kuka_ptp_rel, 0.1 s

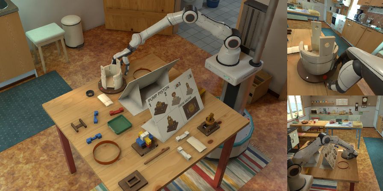R joints 45 55 72 44 26 -42, 706 -478 46, 25 26 -93, 71 -70 -1, 42, tips 21 22 177, 21 110 178, 9 62 105, -14 57 94, -30 55 85. Torso joints 535. Base. Camera 1685 1046 1464, -46 -58 -68, -78 62 0

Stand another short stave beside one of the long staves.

PTP_REL {A1 -0.17, A2 0.00, A3 0.01, A4 -0.06, A5 -0.12, A6 0.24}
GRIP(42.1)
